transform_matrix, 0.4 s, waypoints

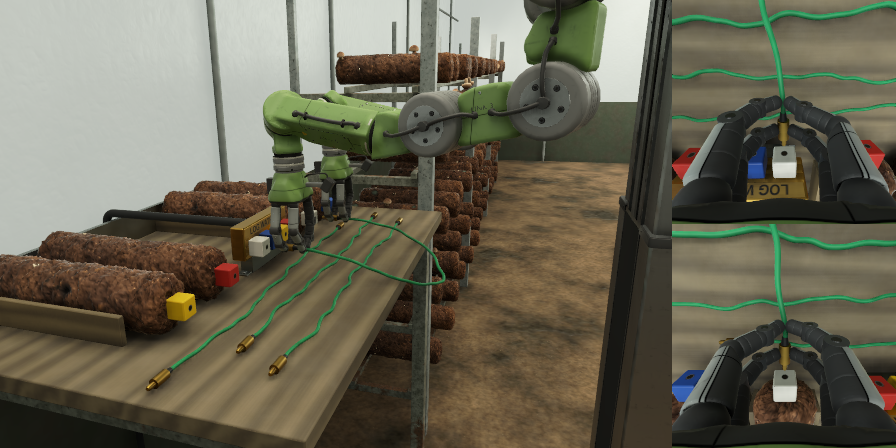R 536 -205 60, -5 1 -100, -3 100 1, 0, tips 19 -6 146, 18 10 148, -18 12 146, -18 -11 146. L 536 67 71, -4 1 -100, 5 100 0, 1, tips 19 7 146, 18 -10 147, -18 -12 146, -18 11 145. Base. Camera 126 979 400, 32 -91 -28, -94 -33 -3
right matrix: -0.998 -0.027 -0.053 0.536 -0.028 1.000 0.005 -0.205 0.053 0.006 -0.999 0.060; gripper: 0.000; thumb: 0.019 -0.006 0.146; index: 0.018 0.010 0.148; middle: -0.018 0.012 0.146; ring: -0.018 -0.011 0.146
left matrix: -0.998 0.045 -0.035 0.536 0.045 0.999 0.006 0.067 0.036 0.004 -0.999 0.071; gripper: 0.001; thumb: 0.019 0.007 0.146; index: 0.018 -0.010 0.147; middle: -0.018 -0.012 0.146; ring: -0.018 0.011 0.145
base: 0.000 0.000 0.000

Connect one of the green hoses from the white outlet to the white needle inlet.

right matrix: -0.998 -0.028 -0.053 0.549 -0.028 1.000 0.005 -0.204 0.053 0.006 -0.999 0.059; thumb: 0.019 0.036 0.111; index: 0.018 -0.047 0.090; middle: -0.018 -0.042 0.096; ring: -0.018 0.041 0.096
left matrix: -0.998 0.054 -0.036 0.550 0.054 0.999 0.006 0.067 0.036 0.004 -0.999 0.070; gripper: 0.000; thumb: 0.018 -0.034 0.112; index: 0.018 0.045 0.092; middle: -0.018 0.040 0.097; ring: -0.018 -0.040 0.097
